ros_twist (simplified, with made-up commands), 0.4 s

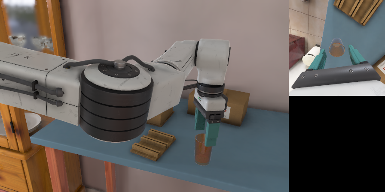R 739 -433 95, 0 0 -100, 83 55 0, 72. Base. Camera 136 -533 461, 83 40 -39, 43 -90 0

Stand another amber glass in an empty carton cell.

twist: {linear: {x: 0.000, y: -0.001, z: -0.031}, angular: {x: 0.00, y: 0.00, z: 0.00}}
gripper: {position: 0.072}
cmd_vel: {linear: {x: 0.000, y: 0.000}, angular: {z: 0.000}}
